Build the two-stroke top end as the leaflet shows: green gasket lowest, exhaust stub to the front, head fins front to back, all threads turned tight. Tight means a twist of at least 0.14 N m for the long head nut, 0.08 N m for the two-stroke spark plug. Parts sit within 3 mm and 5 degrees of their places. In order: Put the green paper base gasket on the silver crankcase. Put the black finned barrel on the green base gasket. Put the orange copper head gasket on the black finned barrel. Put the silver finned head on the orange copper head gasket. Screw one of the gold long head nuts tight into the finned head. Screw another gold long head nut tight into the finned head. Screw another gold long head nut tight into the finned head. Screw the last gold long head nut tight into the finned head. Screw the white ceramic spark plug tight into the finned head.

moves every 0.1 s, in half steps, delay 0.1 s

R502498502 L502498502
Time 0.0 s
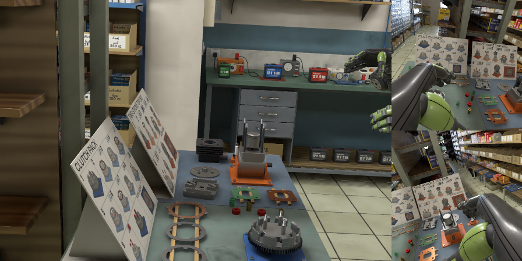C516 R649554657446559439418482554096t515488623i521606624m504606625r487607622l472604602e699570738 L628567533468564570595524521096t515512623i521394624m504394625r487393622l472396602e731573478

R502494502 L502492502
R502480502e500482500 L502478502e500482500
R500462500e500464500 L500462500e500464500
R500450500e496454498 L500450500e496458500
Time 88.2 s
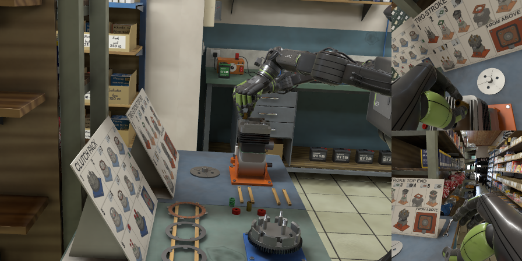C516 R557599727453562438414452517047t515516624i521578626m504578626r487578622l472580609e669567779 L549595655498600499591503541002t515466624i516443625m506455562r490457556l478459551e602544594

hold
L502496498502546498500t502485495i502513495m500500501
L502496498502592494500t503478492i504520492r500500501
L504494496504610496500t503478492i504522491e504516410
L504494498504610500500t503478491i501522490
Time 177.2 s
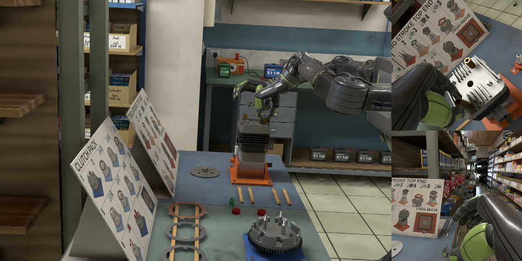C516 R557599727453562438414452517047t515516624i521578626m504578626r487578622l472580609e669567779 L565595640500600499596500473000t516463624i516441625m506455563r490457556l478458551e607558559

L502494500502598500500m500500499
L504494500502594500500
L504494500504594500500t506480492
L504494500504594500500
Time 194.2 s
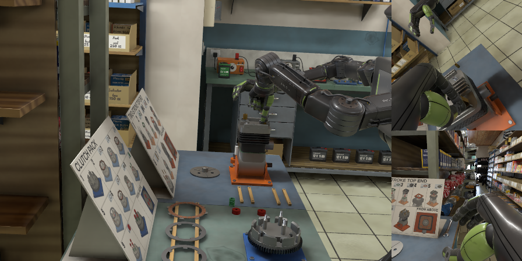C516 R556599726453563438414452517047t515516624i521578626m504578626r487578622l472580609e669567779 L564596639500600499488499401000t509457621i519463618m507456563r490459557l478459552e605571564

L508496506500516500500t506512503i496474508m500502508r500501506l501501505
Lt506512502i495471508m500501508
L506500504500466500500i495468509m500500505l500501503
L506500506500420500500i494464509r500500502l500500502e522502440
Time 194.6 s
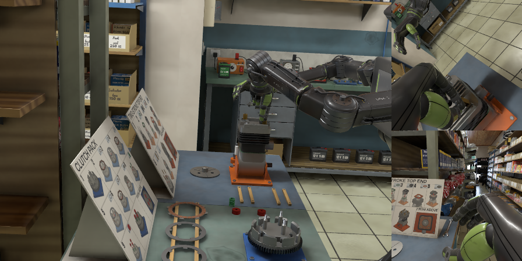C516 R557599726453562438414452517047t515516624i521578626m504578626r487578622l472580609e670567779 L564595639500600499471499404000t508464623i519460617m507457572r490460562l479461556e604570568

L508502510500400500500t503502501i494461509r500500502l500500502
L506504514502398500500i494459508r500500502
L502504518502402500500i494456507r500500502l500500502e510498480
L496506520502402500500i493453506e500516504
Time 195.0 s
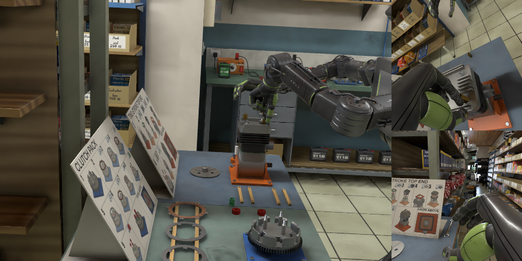C516 R557598725452562438414451517047t515516624i521578626m504578626r487578622l472580609e669567779 L565595638500600499535499406001t515471624i518453619m507457574r490460564l478461558e609569556

L492506520500400500500i493452506e490514522
L488506518500392500500i493450506
L484506514500404502500
L480506512502446502500
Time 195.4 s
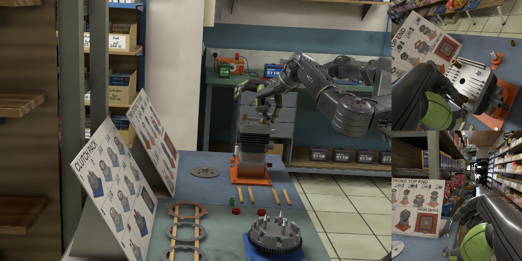C516 R558598726452562438414451517047t515516624i521578626m504578626r487578622l472580609e669567779 L567594639501600499589499454001t515471625i518453619m507457574r490460566l478461560e608570559

L478506508
L478506506500496500500
hold
hold
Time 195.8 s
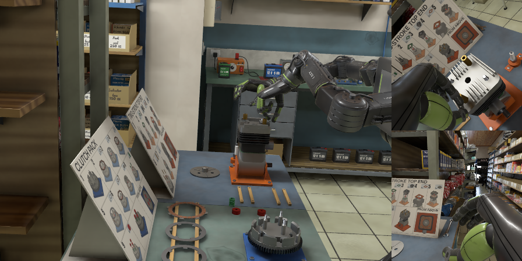C516 R558598726452562438414451517047t515516624i521578626m504578626r487578622l472580609e669568779 L568594640501600500597499476001t515471625i518453620m507457574r490460566l478461560e606569562

L478506506502490502500t500492500i496478508
L476508508502482502500i497486507
L476508508500482502500t500492500i498489506
L482506506500486502500t500491499i497489506
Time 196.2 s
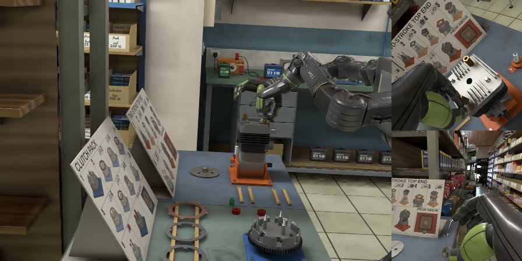C516 R558599726452562438414451517047t515516624i521578626m504578626r487578622l472580609e669568779 L567595640500600500598500482000t515468625i519458619m507457574r490460566l478461560e605569564

L484506502500488502500t501488498i498488507
L484506500500496500500t501487498
L482506498500532500500t501486497i498487505m500500499r500500499l501500499
L482504494500568500500t501485496i498488504m500500497r500500497l501500498
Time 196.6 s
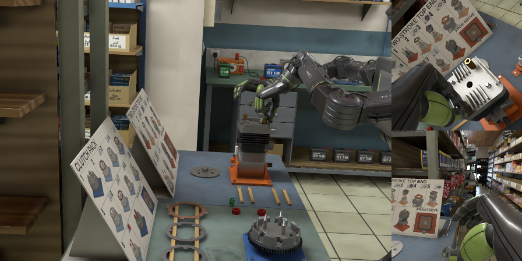C516 R557599727452562438414452517047t515516624i521578626m504578626r487578622l472580609e669567779 L566595642500600500599501488000t514470627i519462620m507457574r490460566l478461560e605569566

L486504486500586500500l501500497
L490502486502592500500t499482494i501505498m500500497r500500497
L490502488502592502500t497475490i503515493m500500497r500500497l500500498
L488500490502592502500t495475489i503519491m500500497r500500497l500500498
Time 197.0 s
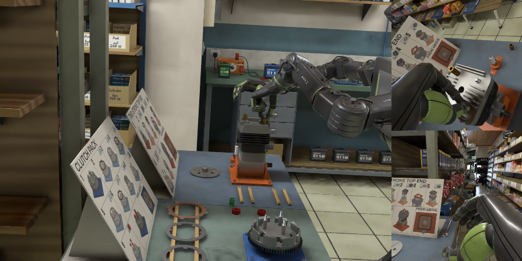C516 R557599727452562438414452517047t515516624i521578626m504578626r487578622l472580609e669567779 L564596643501600500576500435000t523461625i517450624m507456571r490460563l479461557e608572558

L488502490500592500500t494484493m500500497r500500497l500500498
L492502490500594500500m500500497r500500497l500499498
L498502492502594500500m500500497l500499498
L502502494502590500500t493492497
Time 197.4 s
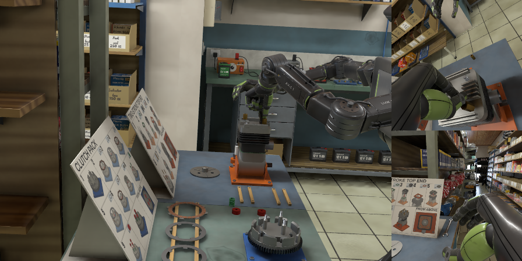C516 R556599727453562438414452517047t515516624i521578626m504578626r487578622l472580609e669567779 L562596642500600500518500402000t527445619i517453624m507456567r490460559l479460554e607574562

L504502494500560500500t493502500i502508496m500500501r500500501l501501501
L504502492500530500500t490517505i499493501m500500506r500500504l501502503
L504502488500514500500t488527506i497483502m499499507r500500507l500501505
L502502486500502500500t488530507i498482503m499500506l500500504
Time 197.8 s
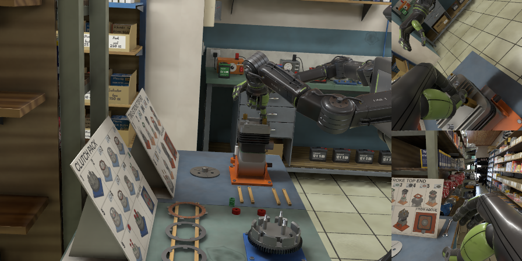C516 R556599727453562438414452517047t515516624i521578626m504578626r487578622l472580609e669567779 L562596643500600501474501404000t529444618i518453623m507457567r491460560l479461554e603573571

L500504486498460500500t486535508i498485503l500500503e510502466
L498506486496414500500t484539508m500500502r499500502e522504434
L496508482498396498500t485540506m500500501l500500501e526504432
L502506490502396498500t493530502
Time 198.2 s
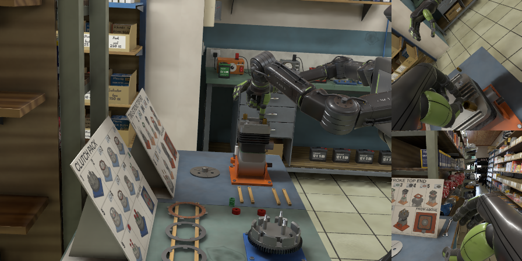C516 R557599727452562438414452517047t515516624i521578626m504578626r487578622l472580609e669567779 L562595643499600499501499400002t513463622i516436625m506456574r490460565l479461559e605572565

L504500500502396500500t502498501e510516484
L506496504500396502500t507485501e500520508
L504496504500392500500t507484500
L502498502500388500500t504492499i500503500
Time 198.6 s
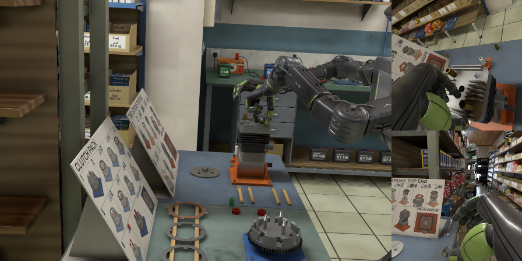C516 R557599726453562438414452517047t515516624i521578626m504578626r487578622l472580609e669567779 L562597641500600500571500429019t511481625i515436626m506456574r490460566l479461560e608575559

L502498504500388500500t506495499i500505500
L504498508500390500500i500506500e470480582
L506496512500418500500t513497501i500506500e478474564
L508494516500458500500i501506500e486472540
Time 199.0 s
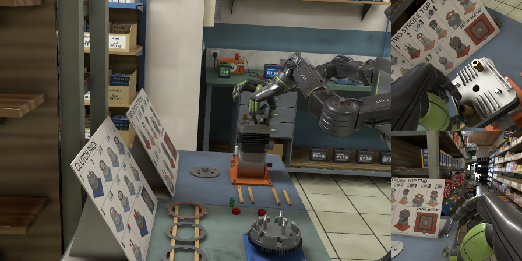C516 R556599726453563438414452517047t515516624i521578626m504578626r487578622l472580609e669567779 L561597639500600500600500503012t499475622i515440626m506456574r490460566l479461560e604572570

L504496506498480500500t510498501i501506500e494478518
L500498498498490500500t505495500i501506500e496482508
L500500494500526498500t503488498i502510496m500500499r500499498l500500499e506480472
L500500494500574498500t504479495i503518492m500500497r500500497l501500497
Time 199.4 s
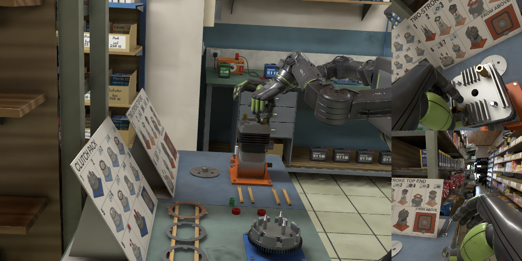C516 R557599728452562438414452517047t515516624i521578626m504578626r487578622l472580609e670567779 L562596642499600500597501524009t513475624i516446626m506456574r490460566l479461560e602568575

L502498494500602500500t503474492i503518490
L500498492502610500500m500500497r500500497l501499497
L498500490502610500500t499477492i502510494m500500497r500500497
L496498486502606502500m500500497r500500497l500500498
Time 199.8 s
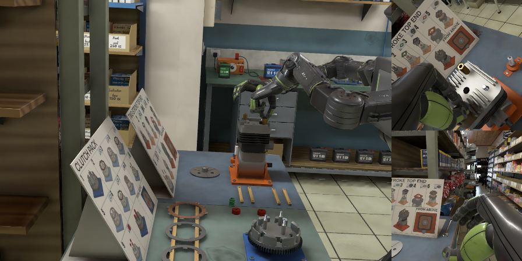C516 R557599727452562438414452517047t515516624i521578626m504578626r487578622l472580609e669567779 L563596643501600500592499460000t520466623i519461621m506456571r490460563l479461556e606569561

L496500484502604502500t493500502i498488505m500500504r500500504l500501504
L496500484500602502500t490503503
L498502486500604502500t490505504
L500504488500610500500t489506504
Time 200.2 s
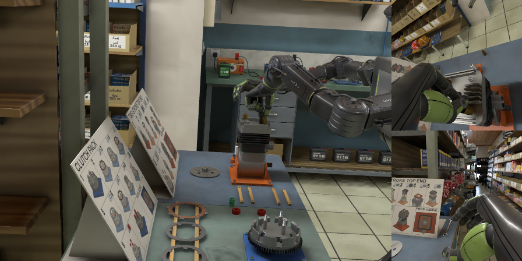C516 R557599727452562438414452517047t515516624i521578626m504578626r487578622l472580609e669567779 L562596643500600500547500412000t526453621i517453624m506457572r490460564l479461557e608572559

L500504488502598500500t488522504i499490500m500500501
L502504488502560500500t486530504i498486500
L502504486500526500500t488529505i499491499
L504504486500512498500t494526503
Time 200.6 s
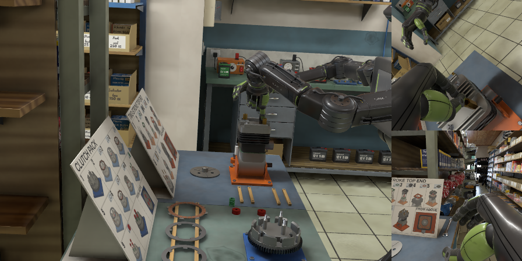C516 R556599727453562438414452517047t515516624i521578626m504578626r487578622l472580609e669567779 L562596643500600501476501403000t517455621i515439626m506456574r490460566l479461559e604571570

L504500494500492500500t499509501
L502500498498446500500t501506501
L502500498498408500500t502500501
L502500498500398500500t502499500i500503499
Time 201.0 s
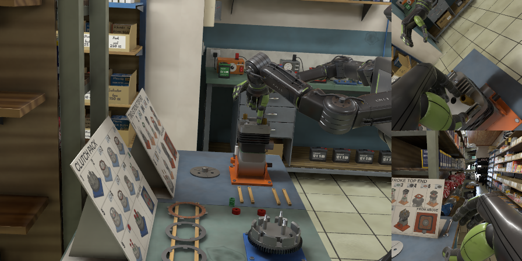C516 R557599726453562438414452517047t515516624i521578626m504578626r487578622l472580609e669567779 L562596641500600500480500402016t512476624i515433626m506456575r490460566l479461559e605572567

L504498498502402500500t502493499i501506498m500500499
L504498500500404500500t502495500i500499500e508500482
L504500500500402500500t503496500i500498501e500514504
L504500504502398500500t504495500
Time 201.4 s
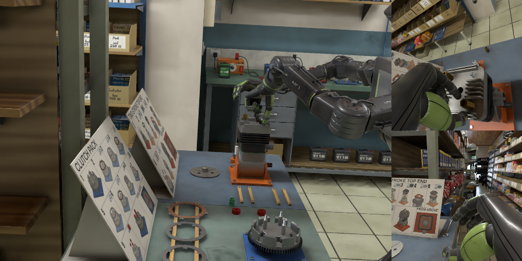C516 R557599726453562438414452517047t515516624i521578626m504578626r487578622l472580609e669567779 L561597641500600500558500419012t512474624i516438625m506456574r490460566l479461559e608572558

L504498506502394500500t507494500m500500501
L506498508500422500500t511494500
L508496510500464502500t514494500
hold
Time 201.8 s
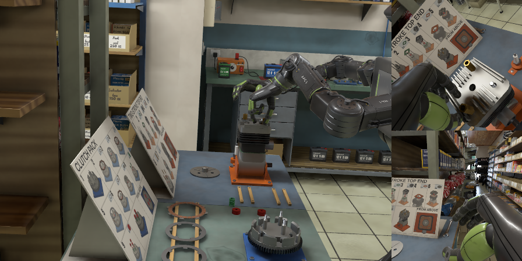C516 R556599726453562438414452517047t515516624i521578626m504578626r487578622l472580609e669567779 L561597640500600500597500474011t503472623i516435626m506456574r490460566l479461559e606572563

Lt517495500
Lt520492501i500503500
L508496514502482498500t514493501i500506500
L508496516502454496500t512493501i500506500
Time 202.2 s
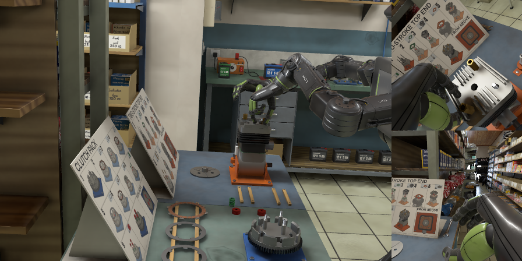C516 R556599726453562438414452517047t515516624i521578626m504578626r487578622l472580609e669567779 L561597639499600500598501478010t503471623i516435626m506456575r490460566l479461559e606572564

L508496518502454496500t512492501i500507500
L510494518502472498500t514493501i501506500
L510494518502486500500t516492502i501507500
L510494516502492500500
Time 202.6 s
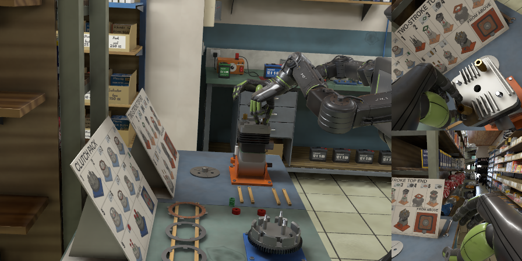C516 R556599726453563438414452517047t515516624i521578626m504578626r487578622l472580609e669567779 L562597639500600500600500505000t498464623i516444626m506456575r490460566l479461559e604572570

L510494516502524498500t517490500i501509497m500500499r500500499l500500499
L508494516502570498500t518483496i503516494m500500497r500500497l500500498
L508496512500598498500t515477491i504521490l501500497
L510498510502606498500i503521490m500500497r500500497
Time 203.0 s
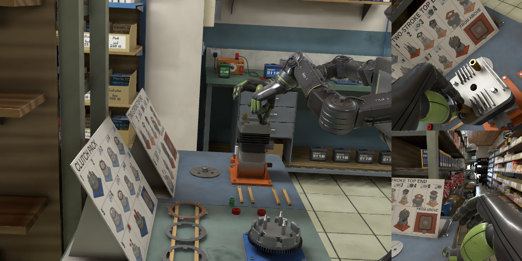C516 R557599726453562438414452517047t515516624i521578626m504578626r487578622l472580609e670567779 L563596641501600500600500495000t503458623i517450625m506456574r490460565l479461559e605572566

L512498502502604500500t508490496i501518491m500500497r500500497l501499497
L510494494502604500500m500500497r500500497
L508494492502606500500t508488496i503517491m500500497r500500497l500500498
L506496492502606500500m500500497r500499497l500500498
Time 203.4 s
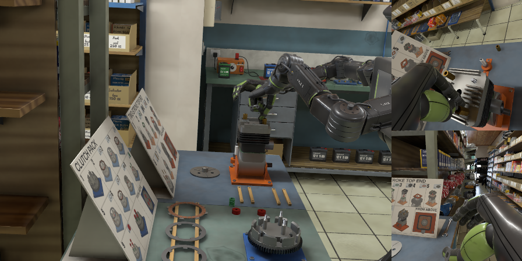C516 R557599727452562438414452517047t515516624i521578626m504578626r487578622l472580609e670567779 L564596643501600499561498421000t509447619i518455624m506455570r490460561l479460555e608575560

L504496492502606500500i503519490m500500497l500500498
L504496492502604500500m500500498r500500498
L504496490502578500500t508493498i502514493r500500499
L504496490502542500500t507508503i499499499m500501501r500500503l500500502
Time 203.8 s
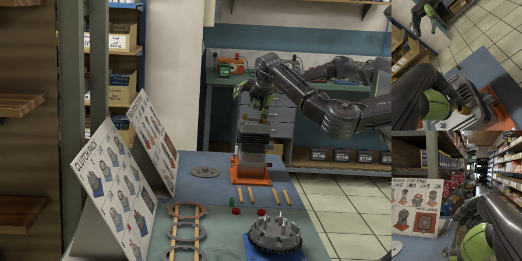C516 R557599727452562438414452517047t515516624i521578626m504578626r487578622l472580609e669567779 L565596644501600499499499400000t508446620i518454624m506454569r490459558l479460553e605575568

L504494490500518500500t507521504i498485501m500503505r500500504l500501505
L504494492500510500500t506524504i497482501m500502505r500500507
L504496492500476500500m500501504e506496478
L504500492498428500500t507521506l501500502
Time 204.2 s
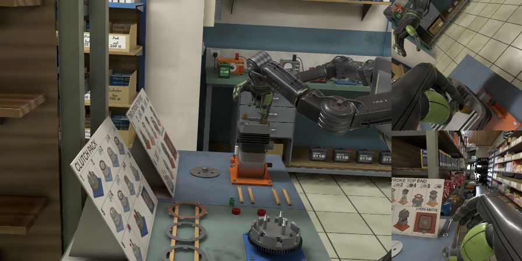C516 R557599727453562438414452517047t515516624i521578626m504578626r487578622l472580609e669567779 L565595643500600499470499405000t508451619i517447623m506456573r490460562l479461557e603574572

L504502486498400498500t508522506r500500502
L508502484500396498500t511524506r500500501
L510504486500396498500t512528506l500499501e514504468
L514504488500394498500t514532507e506504488
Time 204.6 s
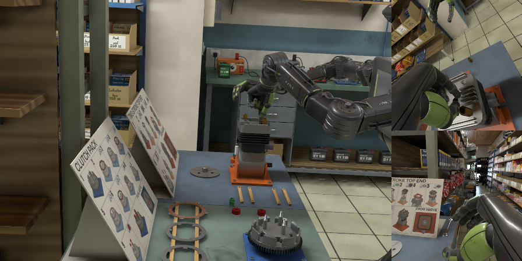C516 R556599727453562438414452517047t515516624i521578626m504578626r487578622l472580609e670567779 L564595644500600499532499405000t508454619i515435625m506456575r490460566l479462559e607574561

L518506492500392498500t515536508
L520506496500390498500t517540508
L524506500500390496500t508518508i500504500
L528506506500390496500t506512507e470478578
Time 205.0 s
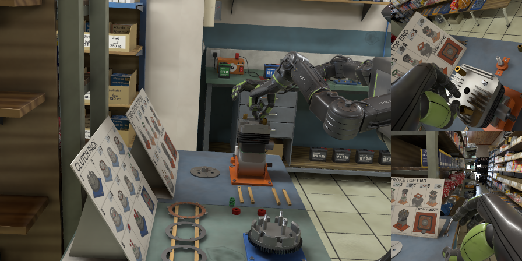C516 R556599726453563438414452517047t515516624i521578626m504578626r487578622l472580609e670567779 L562595642500600501590501457000t510454618i515435625m506456575r490460566l479461559e607573561

L528506510498408498500t505512506i500504500e474462572
L520504512498446498500t505513507i501505500e486468542
L516502512498478496500t505514508e492482524
L514502512498492496500i501507500e496494518
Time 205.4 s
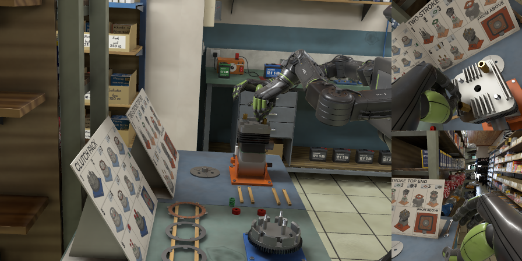C516 R556599726453562438414452517047t515516624i521578626m504578626r487578622l472580609e670567779 L564595640499600501598501520000t510445616i515438626m506456575r490460566l479461559e603566572

L516504512500516498500t505513507i501508499e500502498
L516504510500562498500i501510499e512508458
L516506504498600496500t504515506e524516428
L514506498498612496500t503511504i501512497m500501498r500500498l500500499
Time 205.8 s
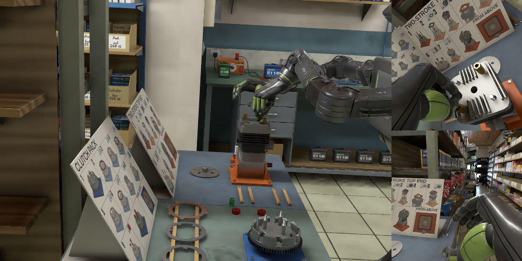C516 R556599727453562438414452517047t515516624i521578626m504578626r487578622l472580609e670567779 L564595643499600501600501505000t512445619i516438628m506455575r490460566l479461559e603566569

L510508494500612498500t503506503i502514496m500500497r500500497l500500498
L506508492502608498500t503498499i503521493m500500497r500500497l500500497
L504508492502604498500t504491495i505526489m500500497r500500497
L502508492500604498500t503500499i503516495m500500497r500500497l501499498
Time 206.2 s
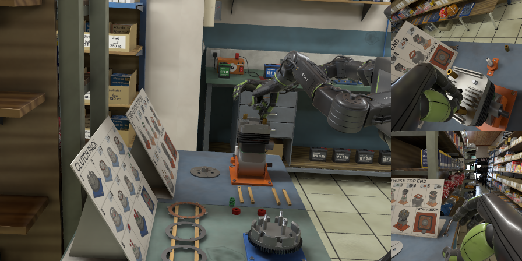C516 R557599727452562438414452517047t515516624i521578626m504578626r487578622l472580609e670567779 L565594644501600500572499431000t513448620i517442627m506456572r490460563l479461557e608569558

L500508492500604500500t502508502i502506499m500500497r500500497l501499498
L498506492502608500500t502508502i502505499m500500497r500500497l501499498
L500506494502604498500t501509502i500505499l500500498
L500504492502572498500t500512503i500502500m501500500r500500501l500501500
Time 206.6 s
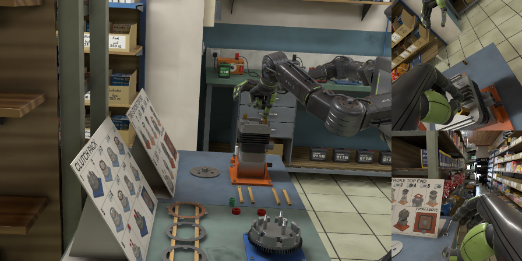C516 R557599727453562438414452517047t515516624i521578626m504578626r487578622l472580609e669567779 L566595643500600499504499400000t514449619i518442627m506456568r490460560l479460554e606572563

L500504492502534500500t500519504i499494501m500501504r500500503l500501504
L500504490500514500500t500524504i499487502m500500506r500500503
L500504488498502500500t500524504i499487501m500500505r500500502
L500504488498460500500t500527506i498493500m500500503r500500502l500500502
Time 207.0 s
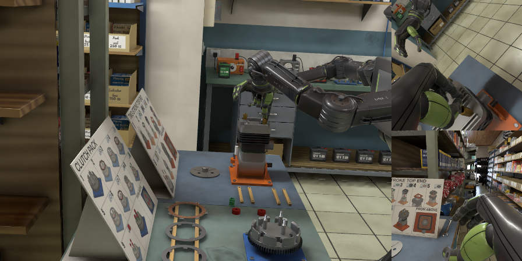C516 R557599727453562438414452517047t515516624i521578626m504578626r487578622l472580609e669567779 L566595644500600500471500404000t514453618i518440628m506457570r491460562l479461556e603571571

L498502484498414500500t501528508i498497499e522504436
L500504482500396498500t501529509i498497499r500500502l500500502e526496430
L502504482500396498500t502531509i499497499r500500502
L502510484500398498500i500497499e512496472
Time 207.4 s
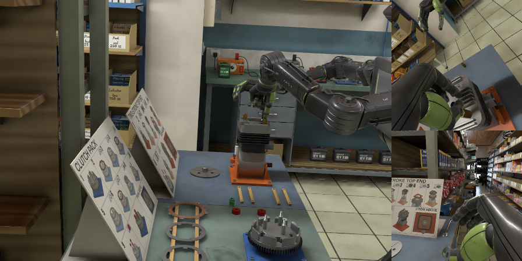C516 R557599727452562438414452517047t515516624i521578626m504578626r487578622l472580609e669567779 L565594645500600499519499402000t516457618i516435628m506457574r491460564l479461559e607571561

L500514486500398498500t499530507i500497499e504500492
L500502498502396500500t497502500i499496498e490490520
L502498502498390500500t498489498
L504496504498416502500t499487498i500498498
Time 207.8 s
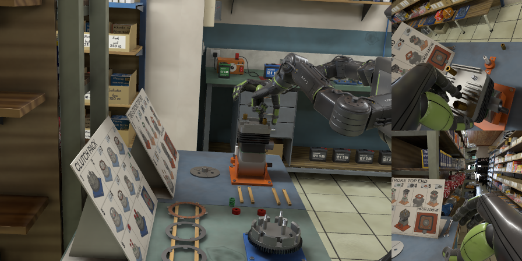C516 R556599726453562438414452517047t515516624i521578626m504578626r487578622l472580609e669567779 L565596642502600500582499442025t517486626i515435628m506457574r491460566l479461560e608569558

L504494502500462502500t499491499i500500499
L502496498500490500500
hold
Li500503500
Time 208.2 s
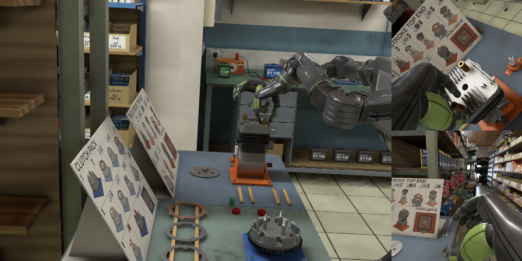C516 R557599727453562438414452517047t515516624i521578626m504578626r487578622l472580609e669567779 L565595643500600501597500476012t515473624i515434626m506456574r491460566l479461560e605568563

L502498496500498500500t500496500i500506500
L502498498498490502500t500495500i500506500
L502498496498486502500t500495500i501507500
L502498496500488500500t500495500i501506500
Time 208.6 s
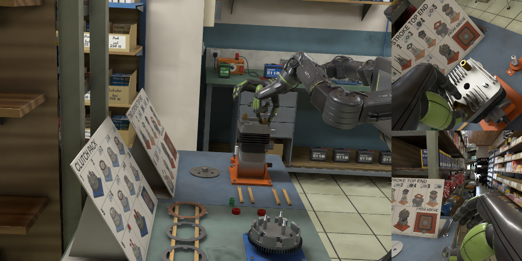C516 R557599727453562438414452517047t515516624i521578626m504578626r487578622l472580609e669567779 L565596642500600500598500480006t515469624i515439626m506456574r491460566l479461560e605567564

L502498494500490500500t500495500i501507500
L502498492500492500500t501496499i501506498
L502500492500518500500t501490496i502512495m500500497r499499498l500500498
L502500492500558500500t501484494i503517492r500500497
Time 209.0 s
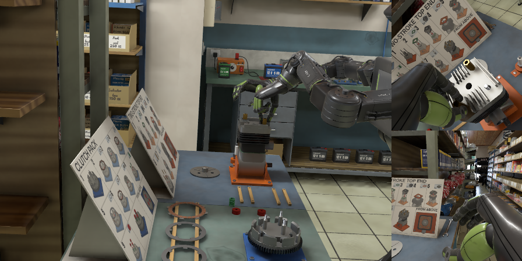C516 R557599727453562438414452517047t515516624i521578626m504578626r487578622l472580609e669567779 L565595642500600500599500487001t515466625i516443627m506456574r491460566l479461560e605567565

L502500490500584500500t501481492i503519491m500500497r500500497l501500497
L500498486500592500500t501480492i503518492m500500497r500500497
L498498486500592500500t500480492i501518492m500500497r500500497l501499498
L492496486502592502500i501516492m500500497r500500497l500500498
